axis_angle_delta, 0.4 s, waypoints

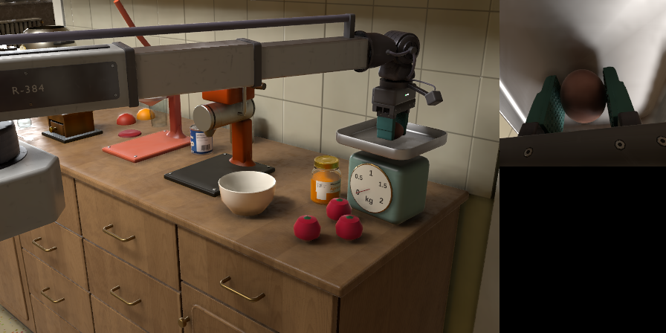R 827 -302 195, 0 0 -100, -100 0 0, 42. Camera -239 -869 554, 68 64 -35, 68 -73 -1

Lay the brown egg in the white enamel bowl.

position: 0.0 0.0 3.7; gripper: 3.9
